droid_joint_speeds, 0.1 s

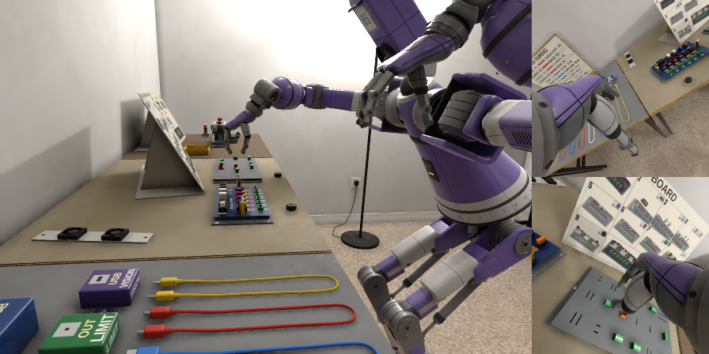R joints 130 56 -89 103 -114 69 -129, 608 -229 93, 0 0 -100, 100 1 0, 16, tips 15 25 124, 16 68 126, 7 44 74, -10 40 66. L joints 148 97 -62 127 100 -100 31, 348 367 259, 0 0 -100, -100 0 0, 96, tips 15 12 123, 21 -106 124, 4 -106 125, -13 -107 122. Torso joints 282. Base. Camera 634 942 317, -10 -96 -26, -99 11 1

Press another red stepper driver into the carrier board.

[-0.17, 0.29, 0.01, -0.13, 0.05, -0.28, -0.38, 0.83, 0.000, 0.000, 0.000, 0.000, 0.000, 0.000, 0.000, 0.000, 0.000, 0.000, 0.000, 0.000, 0.00, 0.00, 0.00, 0.00, 0.00, 0.00, 0.00, 0.00, 0.000, 0.000, 0.000, 0.000, 0.000, 0.000, 0.000, 0.000, 0.000, 0.000, 0.000, 0.000, 0.000, 0.000, 0.000, 0.00]
